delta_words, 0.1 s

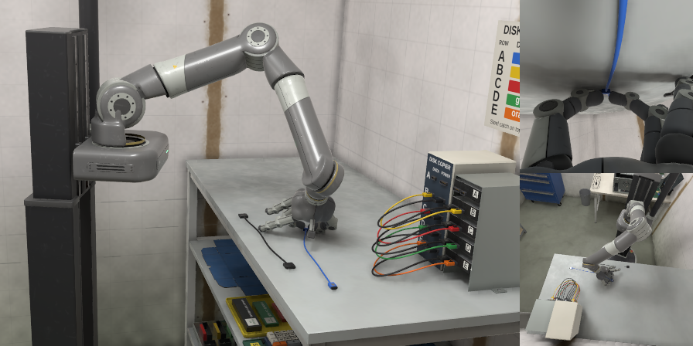R 155 602 1696, -5 73 68, -99 -13 6, 7, tips 0 -17 159, 30 117 164, 0 14 161, -30 107 171. Base. Camera 613, 1 26 97, 100 -5 0

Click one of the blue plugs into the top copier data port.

R right 1 down 1 tipaway 0 close 7t500509495i500493505m500485491r500502498
